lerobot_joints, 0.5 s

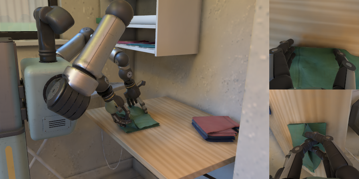R joints 144 -9 -113 137 -57 -2 51, 386 7 42, 52 -2 -85, -85 1 -52, 0, tips 0 3 141, 23 -15 138, 0 16 152, -23 -14 139. L joints -55 147 55 119 -66 -7 -95, 561 201 29, 41 10 -90, 10 -99 -7, 112, tips 0 66 145, 23 -64 146, 0 -64 146, -23 -64 147. Torso joints 548. Camera -87 -996 499, 44 86 -26, 89 -46 1
{"right_j1.pos": 143.5, "right_j2.pos": -8.7, "right_j3.pos": -112.6, "right_j4.pos": 137.0, "right_j5.pos": -57.4, "right_j6.pos": -2.0, "right_j7.pos": 51.2, "right_grip.pos": 0, "right_thumb_x.pos": 0.0, "right_thumb_y.pos": 3.1, "right_thumb_z.pos": 141.3, "right_index_x.pos": 23.0, "right_index_y.pos": -14.5, "right_index_z.pos": 138.2, "right_middle_x.pos": 0.0, "right_middle_y.pos": 16.3, "right_middle_z.pos": 152.2, "right_ring_x.pos": -23.0, "right_ring_y.pos": -14.3, "right_ring_z.pos": 139.1, "left_j1.pos": -54.7, "left_j2.pos": 146.5, "left_j3.pos": 54.5, "left_j4.pos": 119.0, "left_j5.pos": -65.6, "left_j6.pos": -6.8, "left_j7.pos": -94.8, "left_grip.pos": 89, "left_thumb_x.pos": 0.0, "left_thumb_y.pos": 66.4, "left_thumb_z.pos": 145.1, "left_index_x.pos": 23.0, "left_index_y.pos": -64.3, "left_index_z.pos": 146.4, "left_middle_x.pos": 0.0, "left_middle_y.pos": -63.8, "left_middle_z.pos": 146.3, "left_ring_x.pos": -23.0, "left_ring_y.pos": -64.3, "left_ring_z.pos": 147.0, "t1.pos": 547.5}

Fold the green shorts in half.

{"right_j1.pos": 143.2, "right_j2.pos": -7.7, "right_j3.pos": -112.7, "right_j4.pos": 137.0, "right_j5.pos": -56.8, "right_j6.pos": -1.3, "right_j7.pos": 50.3, "right_grip.pos": 27, "right_thumb_x.pos": 0.0, "right_thumb_y.pos": -29.3, "right_thumb_z.pos": 146.4, "right_index_x.pos": 23.0, "right_index_y.pos": 27.1, "right_index_z.pos": 146.6, "right_middle_x.pos": 0.0, "right_middle_y.pos": 29.4, "right_middle_z.pos": 148.0, "right_ring_x.pos": -23.0, "right_ring_y.pos": 27.0, "right_ring_z.pos": 146.7, "left_j1.pos": -54.8, "left_j2.pos": 146.7, "left_j3.pos": 54.5, "left_j4.pos": 118.9, "left_j5.pos": -65.7, "left_j6.pos": -6.9, "left_j7.pos": -94.7, "left_grip.pos": 87, "left_thumb_x.pos": 0.0, "left_thumb_y.pos": 63.3, "left_thumb_z.pos": 145.1, "left_index_x.pos": 23.0, "left_index_y.pos": -64.5, "left_index_z.pos": 146.3, "left_middle_x.pos": 0.0, "left_middle_y.pos": -63.9, "left_middle_z.pos": 146.2, "left_ring_x.pos": -23.0, "left_ring_y.pos": -64.3, "left_ring_z.pos": 146.0, "t1.pos": 547.5}
